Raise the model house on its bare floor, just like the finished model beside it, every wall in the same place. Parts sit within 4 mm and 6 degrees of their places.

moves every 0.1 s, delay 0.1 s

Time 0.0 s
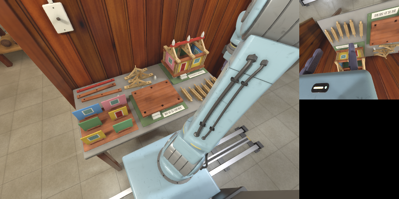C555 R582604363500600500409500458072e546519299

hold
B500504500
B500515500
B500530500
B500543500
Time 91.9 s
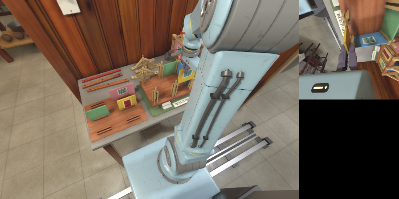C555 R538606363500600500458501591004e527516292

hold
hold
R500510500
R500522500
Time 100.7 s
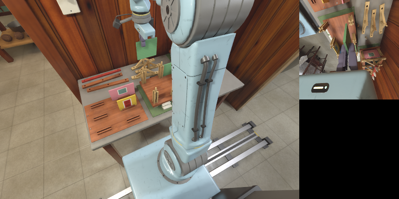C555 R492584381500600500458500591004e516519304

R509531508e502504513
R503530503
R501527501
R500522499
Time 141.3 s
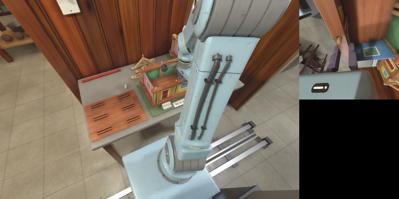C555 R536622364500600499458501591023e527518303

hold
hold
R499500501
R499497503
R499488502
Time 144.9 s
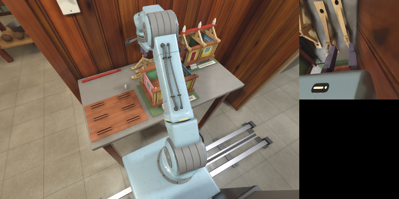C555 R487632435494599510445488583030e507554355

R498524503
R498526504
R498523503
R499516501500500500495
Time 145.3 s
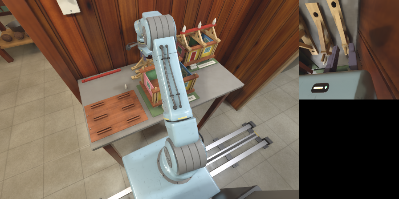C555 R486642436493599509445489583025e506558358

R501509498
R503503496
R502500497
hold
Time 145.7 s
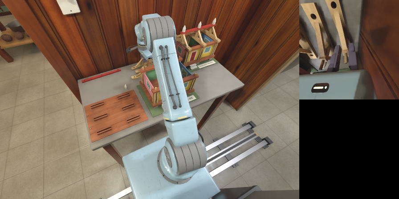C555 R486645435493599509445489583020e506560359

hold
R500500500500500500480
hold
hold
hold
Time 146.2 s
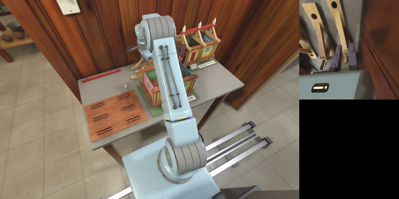C555 R486645435493599509445489583014e506559359

hold
hold
R501489499
R502477497
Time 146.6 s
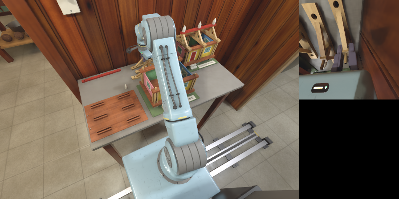C555 R486645435493599509445489583013e506559359

R505464491
R508456486500499500500
R511449482
R511450482500499500500e513471475
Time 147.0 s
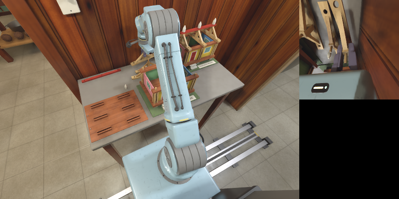C555 R488631432493599509444488582013e508551352

R512449481500498500500
R514448480500497500500
R515449478500495499500
R518451477499492499500
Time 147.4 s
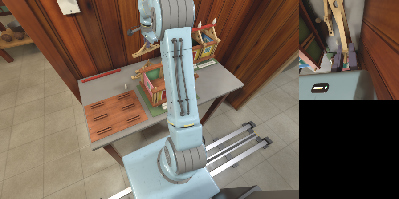C555 R493609423493599510442488581013e513539341

R524456476499487499500
R530462474499482498500
R535478474499475498500
R538492475499470497500
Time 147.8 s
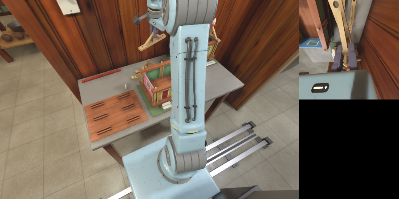C555 R503590413493599508428490569013e519529329

R540500476499468497500
R539500476499467497500
R540500476499467497500
R541500476499467497500
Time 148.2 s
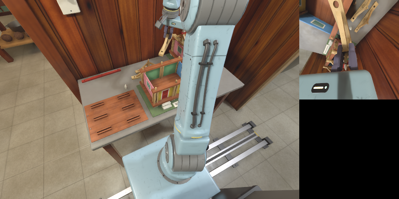C555 R520588402494600504404494528013e527524320

R539501476499468497500
R540503476499468497500
R534513480500473497500
R527524484500478498500
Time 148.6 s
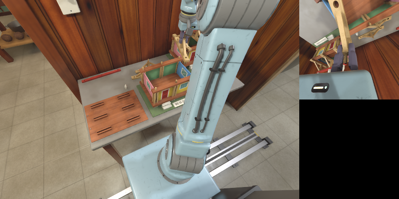C555 R537588392498600500402498481013e532521312

R516529490500485499500
R508528496500493499500
R503524499
R501516500
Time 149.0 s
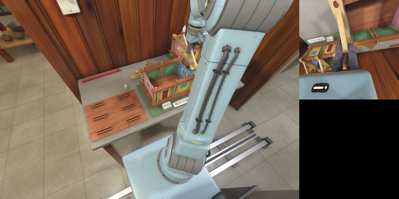C555 R545600387500600500409500458013e535521311

R500507499500500500500
hold
R500500500
hold
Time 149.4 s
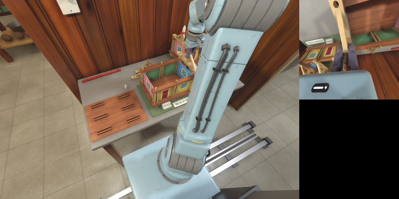C555 R546604387500600500409500458013e535521312

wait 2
R500501500
R500502499
R500503499
R500503500
R500503500
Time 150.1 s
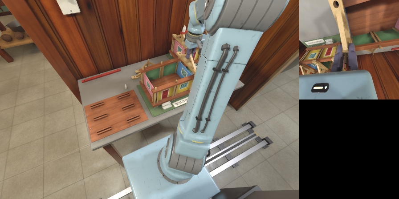C555 R546605386500600500409500458013e535521312

R500503500
R500505500
R500507500
R500508500
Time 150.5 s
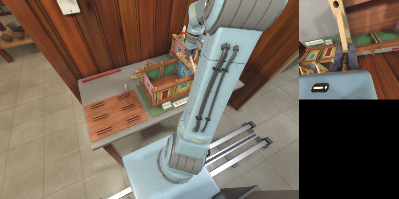C555 R546607386500600500409500458013e535522313

R500507500
hold
hold
R500501500
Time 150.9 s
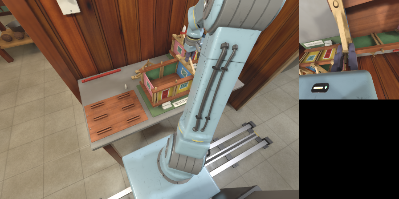C555 R546609386500600500409500458013e535522314

hold
R500501500500500500510
R500501500500500500509
hold
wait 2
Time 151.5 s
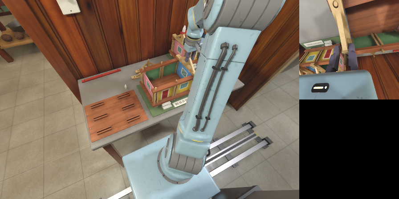C555 R546609386500600500409500458022e535522314

R499500499
R497497499
R497489499
R498480500500499500500
R494473504500494500500
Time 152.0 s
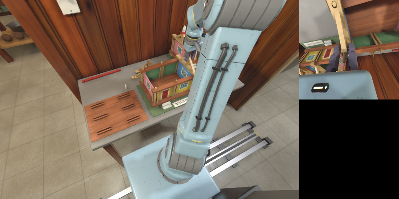C555 R545607386500600500409500458022e535522313

R486473510500488500503
R476487516500479500500
R470505521500472500504
R466516525499468500500
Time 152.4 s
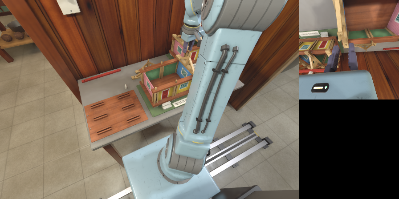C555 R539598390500600500418500443025e534521313

R466519524500468500500
R466521523500468500500
R466523523500469500500e500515529
R465526524500468501500
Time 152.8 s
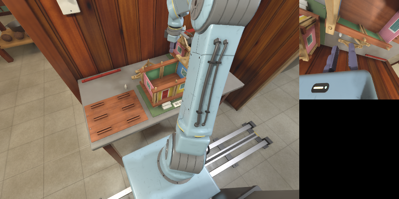C555 R525605400501600499454500411026e532527324

R466528524501468501500
R466529524501468501500
R466530524501468500500
R470530522501472500500
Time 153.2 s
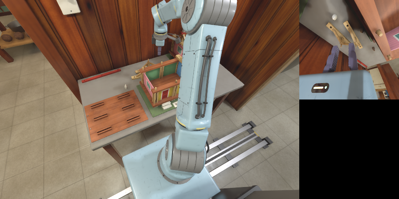C555 R509617411500600500502500400026e531536338

R472529519500475500500
R481525514500482500500
R489519508500489500500
R496510503
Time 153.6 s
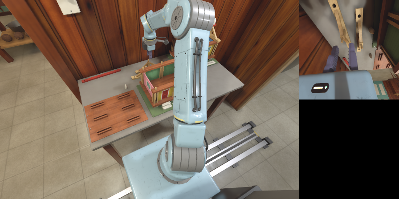C555 R498630419500600500538500407026e528546350

hold
hold
hold
R500508501501500500500
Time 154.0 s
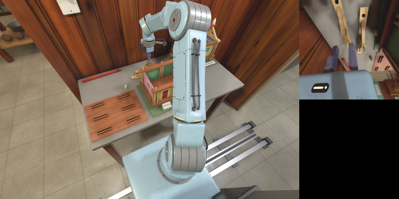C555 R497632420500600500541500409026e527547352

R500516502501500501496
R500523502
R500524502500500500500
R499521502
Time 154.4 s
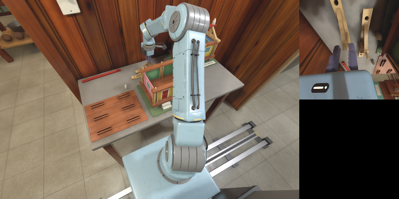C555 R497640420499600501541501409022e527550354

R500515502500500500496
R499508502
R499503502
R499500502
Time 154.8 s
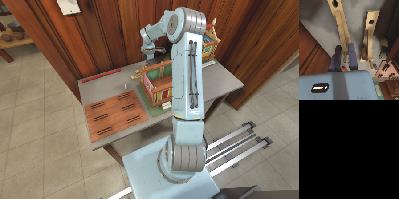C555 R496645421499600500541501409018e527553357

hold
hold
R500499500500500500482
hold
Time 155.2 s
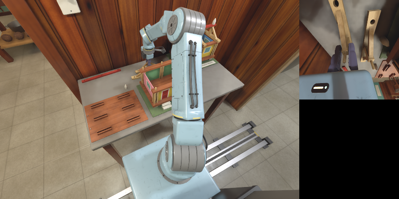C555 R496645422499600501541501409018e527554357

R500500500
hold
hold
hold
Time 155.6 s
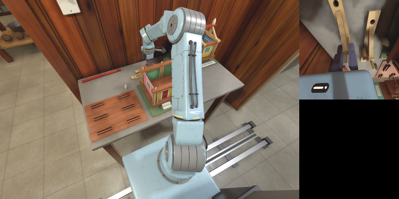C555 R496645422500600501541501409013e527554357

R500488499
R500474498
R501458497
R503449496
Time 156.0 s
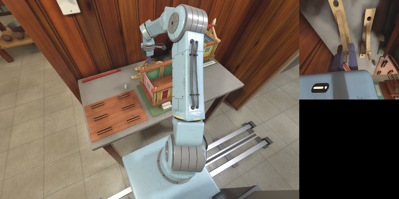C555 R496638421499600501541501409013e527551355

R504442494500502500500
R504441493500503500500
R505441491500504500500
R506441488499507500500
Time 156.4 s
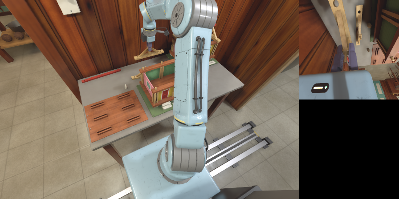C555 R498613418499600501538501408013e527542346

R509443484499513500500
R511448479500519500500
R514464472500526500500
R516484468499532500500
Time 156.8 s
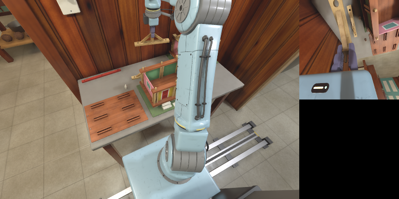C555 R502589410499600501516501401013e527532334

R517497468499534500500
R517499467499535500500
R517500467500535500500
R517501468500534500500
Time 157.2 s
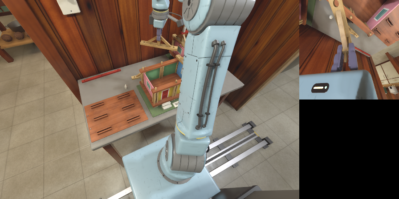C555 R509587396499600500465500406013e528524319

R517500467499535500500
R517502467499535500500
R516510469500533500500
R514519473500529500500
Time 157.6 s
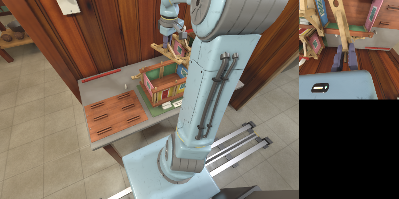C555 R517588382499600501423500436013e527519305

R510527482499519500500
R505531491499510500500
R502527497500505500500
R501518499
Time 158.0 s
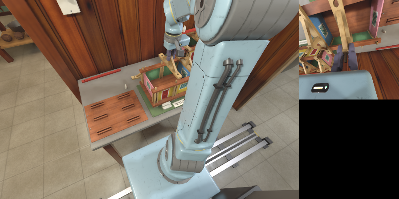C555 R520600375499600500409499458013e527517300

R500509500
hold
hold
hold
R500500500
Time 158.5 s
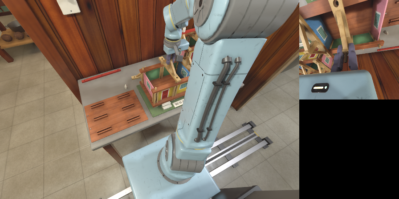C555 R521604375499600500409500459013e527518301

R500501500499499499500
R500503500
R500503500
R500503499
R500504499
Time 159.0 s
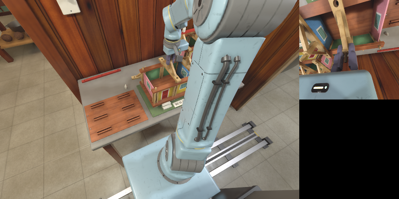C555 R521605375500600500409500458013e527518302

R500506500
R500506501
R500507500
R500507500
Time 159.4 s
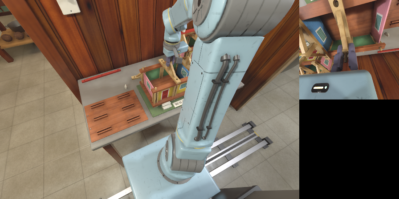C555 R521607375500600500409500458013e527518303

R500504500
hold
hold
hold
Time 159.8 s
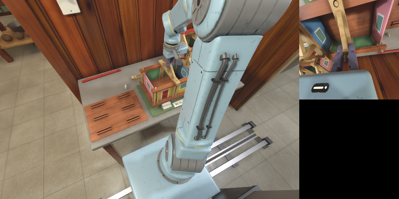C555 R521609375500600500409500458013e528518304

hold
R500500500500500500510
R500500500500500500509
hold
hold
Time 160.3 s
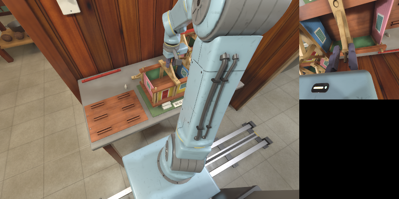C555 R521609375500600500409500458023e528518304

R499500500
R498500499
R497493499
R498482499
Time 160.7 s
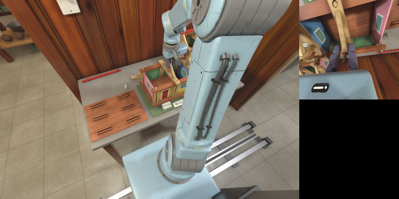C555 R520609375500600500409500458022e527518304

R496474503500496500500
R491472509500488500500
R485483515500478500503
R480500520500470500500
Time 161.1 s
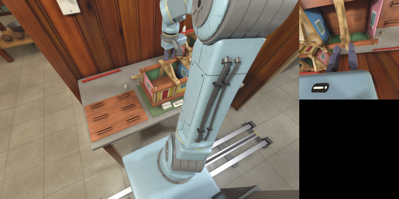C555 R517598377500600500415500447022e527518301

R478514524500466500503
R477519525500466500500e502511532
R477521524500466500500
R477524524500466501500
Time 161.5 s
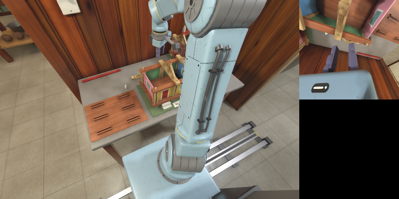C555 R507603387501600500451500413027e527521312

R476526524501466501500
R476528525501465500500
R478533524501467500500
R481541520501472500500
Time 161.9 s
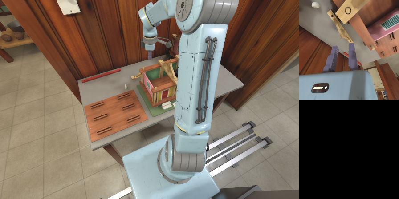C555 R497615398500600500502500400027e526528328

R486540514501480500500
R492534508500489500500
R498522503500495500500
R500510500
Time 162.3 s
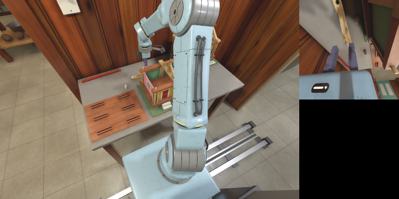C555 R492631403500600500527500404027e525537340

hold
hold
hold
R500507501500501500500
R500515502500501500495
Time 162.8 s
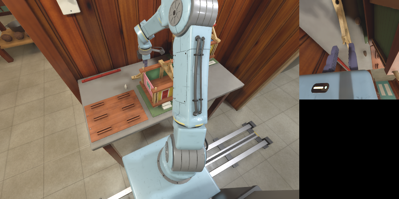C555 R492632403500600500528500404027e525538342

R500523502
R500525502
R499522502
R499516501
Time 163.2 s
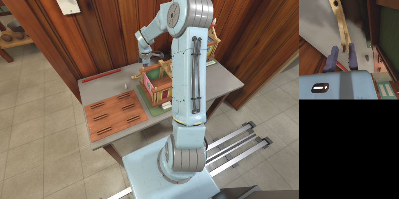C555 R492641404500600500527500404027e524542346

R500508502501500501496
R500502503
R500500502500501500500
hold
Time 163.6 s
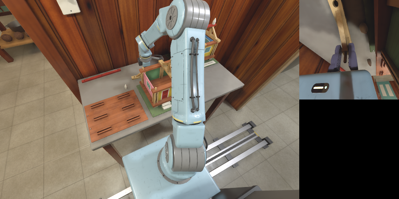C555 R492645405499600501527501404018e524544348

hold
R500499500500500500482
hold
hold
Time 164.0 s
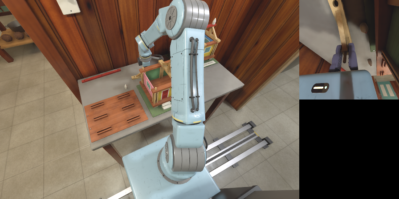C555 R492645405500600501526501404014e524544348

hold
hold
hold
R500489500
R500477500
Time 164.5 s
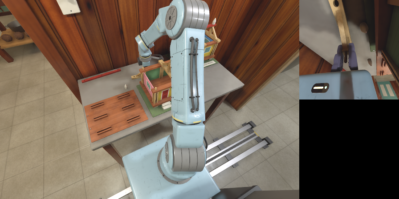C555 R492645405500600501526501404013e524544348

R500462499
R501451499
R501444498500501500500
R500444498500503500500
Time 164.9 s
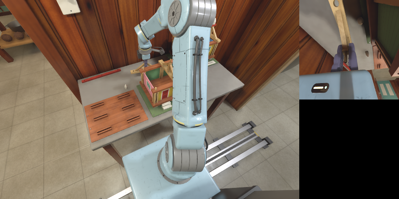C555 R492630405500600501526501404013e525538341

R501443496499504500500
R501443494499506500500
R501443490500510500500
R501446486500514500500
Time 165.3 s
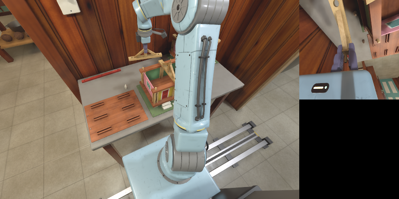C555 R492605403500600501520501402013e525531331

R502460478499521500500
R502477471499529500500
R503491467500533500500
R503498466500533500500
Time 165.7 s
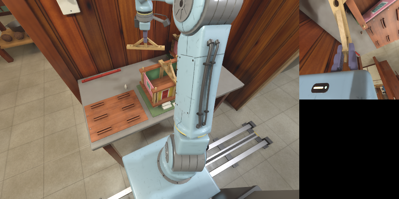C555 R493588394500600500489500401013e523524319

R503500467499532500500
R502500467499533500500
R503501467500533500500
R503503467500532500500
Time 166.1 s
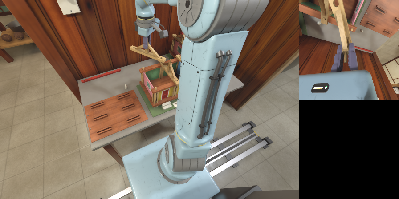C555 R494587379500600500443500418013e523519305

R503512469499530500500
R502522474499526500500
R502528483500518500500
R501529491500510500500
